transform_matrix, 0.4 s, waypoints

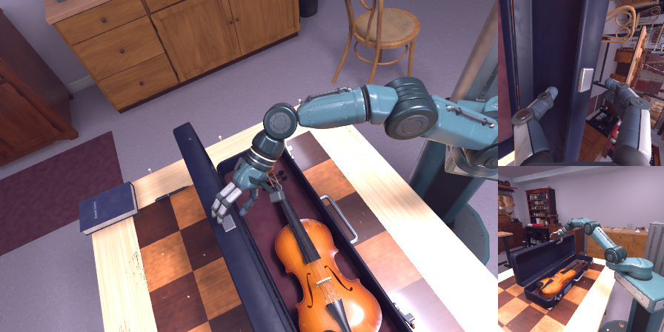R 493 -543 1095, 67 -35 -65, 58 -31 76, 64, tips 0 -40 122, 10 39 123, -10 39 123. Camera 722 -297 1694, -48 -34 -81, -35 92 -18
matrix: 0.465 0.578 0.671 0.493 0.885 -0.307 -0.350 -0.543 0.003 0.757 -0.654 1.095; gripper: 0.064; thumb: 0.000 -0.040 0.122; index: 0.010 0.039 0.123; middle: -0.010 0.039 0.123

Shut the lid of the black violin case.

matrix: 0.465 0.579 0.670 0.525 0.885 -0.307 -0.349 -0.567 0.004 0.755 -0.656 1.054; gripper: 0.065
